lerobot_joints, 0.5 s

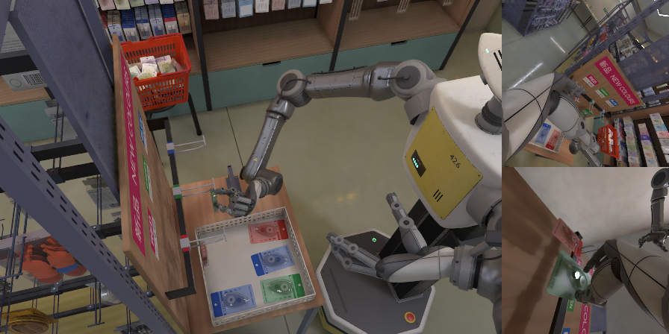R joints 46 48 -76 86 -103 -61 69, 678 -120 317, 87 -8 49, -5 97 25, 25, tips 14 21 134, 17 78 135, 7 48 70, -11 45 62. L joints 48 67 14 126 -89 82 -57, 457 183 672, 22 -96 -18, -88 -28 38, 104, tips 9 10 133, 25 -112 135, 6 -113 135, -11 -113 131. Torso joints 832. Camera 712 420 1252, -13 -55 -82, -97 24 0
{"right_j1.pos": 45.7, "right_j2.pos": 47.5, "right_j3.pos": -76.4, "right_j4.pos": 86.1, "right_j5.pos": -103.1, "right_j6.pos": -60.8, "right_j7.pos": 69.4, "right_grip.pos": 24, "right_thumb_x.pos": 13.8, "right_thumb_y.pos": 21.2, "right_thumb_z.pos": 133.7, "right_index_x.pos": 16.8, "right_index_y.pos": 77.6, "right_index_z.pos": 135.4, "right_middle_x.pos": 7.1, "right_middle_y.pos": 47.9, "right_middle_z.pos": 69.8, "right_ring_x.pos": -10.7, "right_ring_y.pos": 45.5, "right_ring_z.pos": 62.0, "left_j1.pos": 48.2, "left_j2.pos": 67.3, "left_j3.pos": 14.1, "left_j4.pos": 126.1, "left_j5.pos": -88.7, "left_j6.pos": 81.7, "left_j7.pos": -56.6, "left_grip.pos": 100, "left_thumb_x.pos": 8.8, "left_thumb_y.pos": 9.9, "left_thumb_z.pos": 133.1, "left_index_x.pos": 24.9, "left_index_y.pos": -112.5, "left_index_z.pos": 134.8, "left_middle_x.pos": 6.5, "left_middle_y.pos": -112.5, "left_middle_z.pos": 135.3, "left_ring_x.pos": -11.4, "left_ring_y.pos": -113.3, "left_ring_z.pos": 131.3, "t1.pos": 832.4}

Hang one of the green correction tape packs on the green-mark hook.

{"right_j1.pos": 47.0, "right_j2.pos": 45.5, "right_j3.pos": -76.6, "right_j4.pos": 80.8, "right_j5.pos": -105.3, "right_j6.pos": -62.4, "right_j7.pos": 73.1, "right_grip.pos": 10, "right_thumb_x.pos": 13.8, "right_thumb_y.pos": 31.7, "right_thumb_z.pos": 131.8, "right_index_x.pos": 17.1, "right_index_y.pos": 67.5, "right_index_z.pos": 133.5, "right_middle_x.pos": 6.6, "right_middle_y.pos": 49.0, "right_middle_z.pos": 67.8, "right_ring_x.pos": -10.9, "right_ring_y.pos": 46.3, "right_ring_z.pos": 60.7, "left_j1.pos": 48.2, "left_j2.pos": 67.2, "left_j3.pos": 14.1, "left_j4.pos": 126.0, "left_j5.pos": -88.7, "left_j6.pos": 81.7, "left_j7.pos": -56.6, "left_grip.pos": 100, "left_thumb_x.pos": 8.8, "left_thumb_y.pos": 9.9, "left_thumb_z.pos": 133.1, "left_index_x.pos": 24.9, "left_index_y.pos": -112.5, "left_index_z.pos": 134.8, "left_middle_x.pos": 6.5, "left_middle_y.pos": -112.5, "left_middle_z.pos": 135.3, "left_ring_x.pos": -11.4, "left_ring_y.pos": -113.3, "left_ring_z.pos": 131.3, "t1.pos": 832.4}
